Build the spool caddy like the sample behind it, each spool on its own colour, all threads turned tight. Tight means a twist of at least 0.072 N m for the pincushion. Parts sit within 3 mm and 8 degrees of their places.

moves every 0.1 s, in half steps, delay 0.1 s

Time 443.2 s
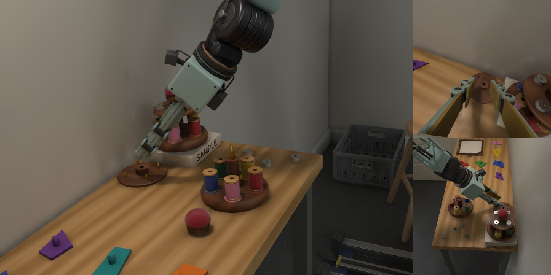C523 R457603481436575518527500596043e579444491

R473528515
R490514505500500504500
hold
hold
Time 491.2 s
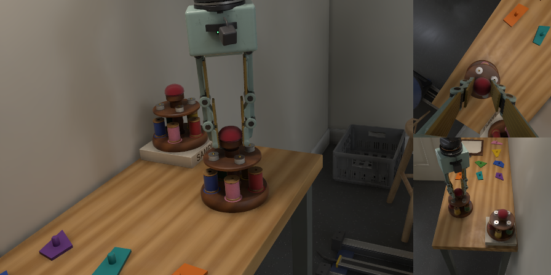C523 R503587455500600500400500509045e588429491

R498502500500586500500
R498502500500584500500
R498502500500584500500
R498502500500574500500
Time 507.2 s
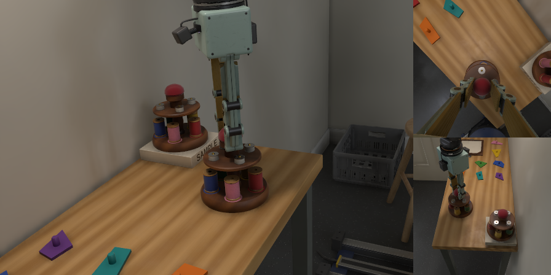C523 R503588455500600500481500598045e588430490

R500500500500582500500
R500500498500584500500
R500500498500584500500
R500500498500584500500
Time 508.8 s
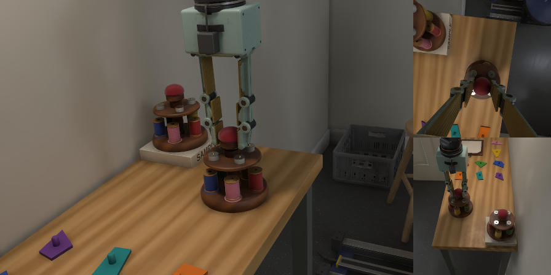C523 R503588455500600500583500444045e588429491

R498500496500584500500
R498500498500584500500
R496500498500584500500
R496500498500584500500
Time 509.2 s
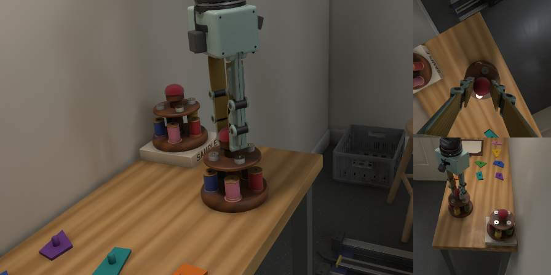C523 R503588455500600500536500407045e588429491

R496500498500584500500
R496500498500584500500
R496500498500584500500
R496500498500584500500
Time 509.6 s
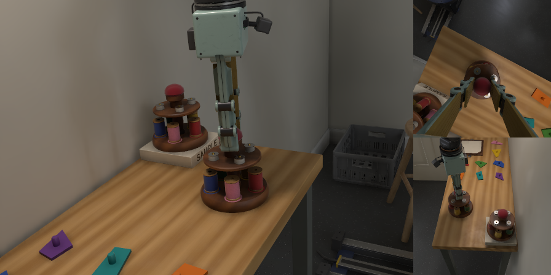C523 R503588455500600500477500403045e588429490

R496500498500584500500
R496500500500584500500
R496500500500584500500
R498500500500584500500
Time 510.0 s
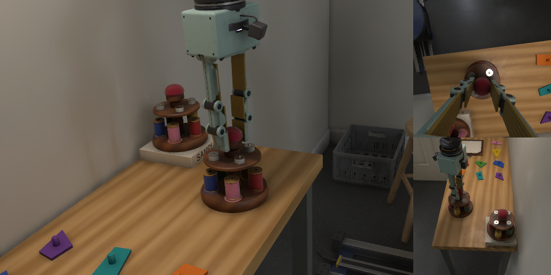C523 R503588455500600500431500428045e588429490

R498500500500584500500
R498502500500584500500
R498502500500584500500
R498502500500584500500
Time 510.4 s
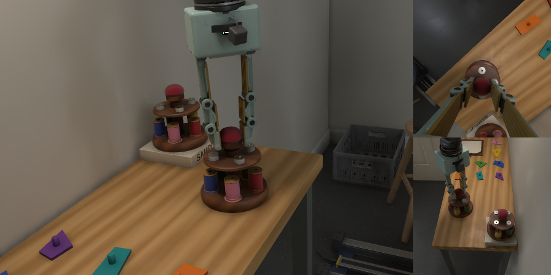C523 R503588455500600500401500487045e588429490

R498502502500586500500
R498502502500586500500
R500502500500584500500
R500502500500584500500
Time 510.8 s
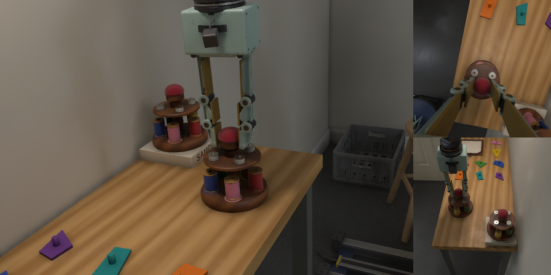C523 R503588455500600500411500546045e588429491

R500502500500574500500
R500502500500544500500
hold
hold
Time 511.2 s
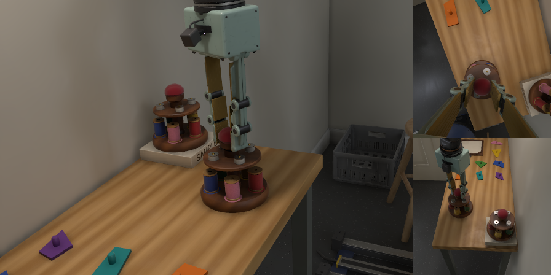C523 R503588455500600500444500583045e588430490

R500502500500500500511
hold
hold
hold
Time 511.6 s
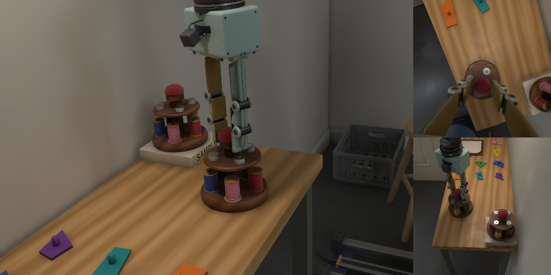C523 R503588455500600500445500583056e588430490

R500498500500498500500
R500498500500476500500
R500500500500444500500
R500500500500420500500
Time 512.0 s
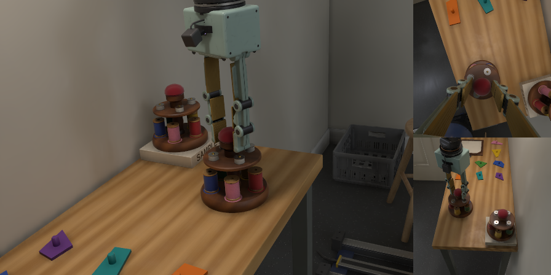C523 R503588455500600500436500577056e588430490

R500500500500414500500
R500500500500416500500
R500500500500416500500
R500500500500416500500
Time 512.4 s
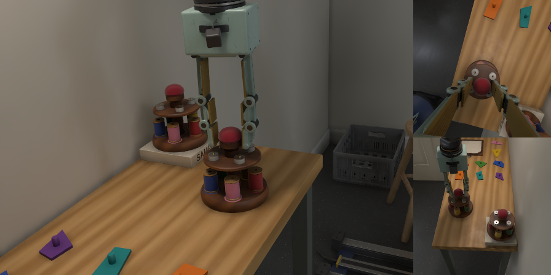C523 R503588455500600500404500527056e588430490

R500500500500416500500
R500500500500416500500
R500500500500416500500
R500500500500416500500
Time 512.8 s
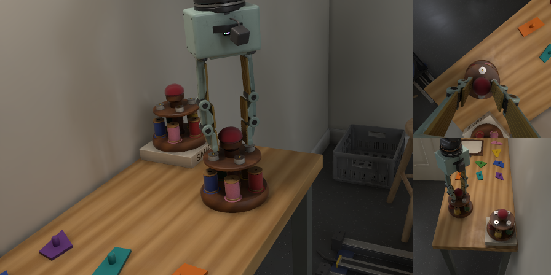C523 R503588455500600500403500474056e588430490

R500500500500416500500
R500500500500416500500
R500498500500416500500
R500500500500416500500
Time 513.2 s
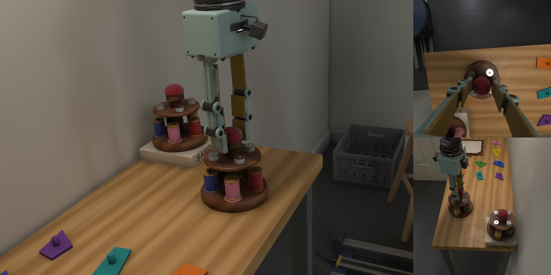C523 R503588455500600500441500419056e588429491

R500500500500416500500
R500500500500416500500
R500500500500416500500
R500500500500416500500
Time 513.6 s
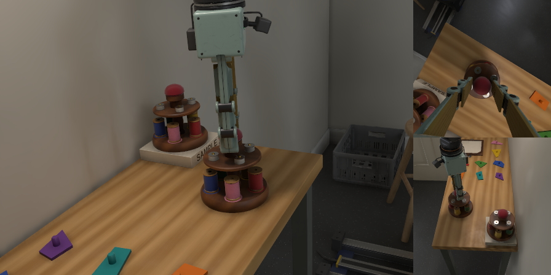C523 R503588455500600500498500400056e588429491

R500500500500416500500
R500500500500414500500
R500502500500416500500
R500500500500416500500
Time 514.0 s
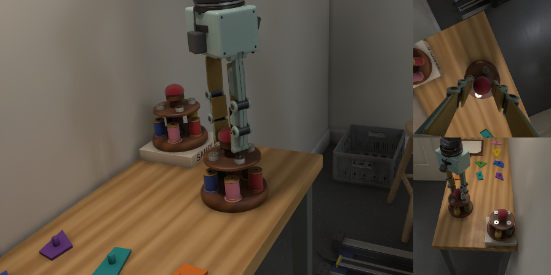C523 R503588455500600500555500417056e588430491

R500500500500416500500
R500500500500416500500
R500500500500416500500
R500500500500416500500
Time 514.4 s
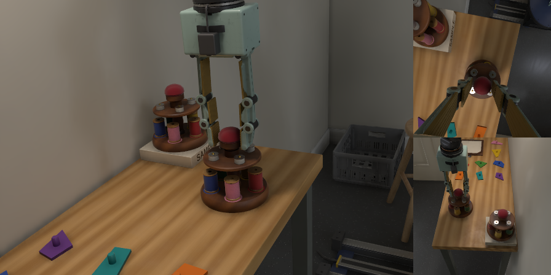C523 R503588455500600500593500463056e588430491

R500500500500416500500
R500500500500416500500
R500500500500416500500
R500500500500416500500
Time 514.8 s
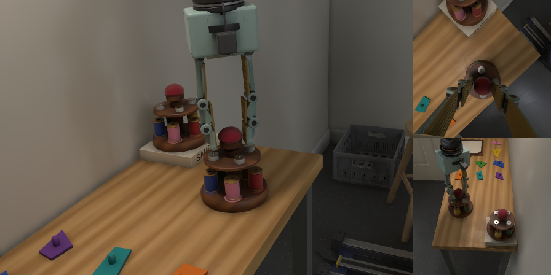C523 R503588455500600500598500522056e588430490

R500500500500416500500
R500500500500416500500
R500500500498416500500
R500500500498416500500
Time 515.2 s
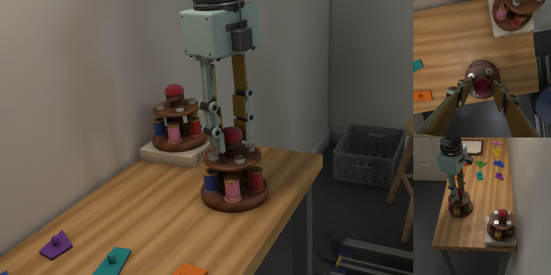C523 R503588455500600500568500574056e588430490

R500500502500416500500
R500500500500416500500
R500500500500416500500
R500500500500416500500
